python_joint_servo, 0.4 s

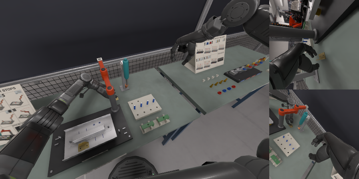R joints 116 68 -92 105 103 -71 4, 450 -285 371, 0 1 -100, 82 57 0, 34, tips 15 23 125, 24 71 126, 6 72 126, -10 40 66, -21 39 59. L joints 59 18 -56 44 105 -81 -143, 562 77 43, 38 -49 -79, 79 62 -1, 30, tips 15 -24 125, 24 -69 125, 6 -70 125, -10 -40 66, -22 -39 59. Torso joints 374. Base. Head -9 47. Camera 72 -14 615, 67 -11 -73, -15 -99 0
right.servo_j([2.030, 1.194, -1.611, 1.831, 1.796, -1.246, 0.074])
right.gripper.move(0.034)
right.move_thumb(0.015, 0.023, 0.125)
right.move_index(0.024, 0.071, 0.126)
right.move_middle(0.006, 0.072, 0.126)
right.move_ring(-0.010, 0.040, 0.066)
right.move_little(-0.021, 0.039, 0.059)
left.servo_j([1.031, 0.316, -0.974, 0.767, 1.837, -1.416, -2.503])
left.gripper.move(0.030)
left.move_thumb(0.015, -0.024, 0.125)
left.move_index(0.024, -0.069, 0.125)
left.move_middle(0.006, -0.070, 0.125)
left.move_ring(-0.010, -0.040, 0.066)
left.move_little(-0.022, -0.039, 0.059)
torso.move(0.374)
base.move(0.000, 0.000, 0.000)
head.move(-0.155, 0.819)

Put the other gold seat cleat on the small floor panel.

right.servo_j([2.030, 1.194, -1.611, 1.832, 1.796, -1.247, 0.076])
right.move_thumb(0.015, 0.022, 0.125)
left.servo_j([1.030, 0.267, -0.973, 0.669, 1.825, -1.408, -2.565])
left.move_index(0.024, -0.070, 0.125)
left.move_ring(-0.010, -0.040, 0.065)
left.move_little(-0.021, -0.039, 0.059)
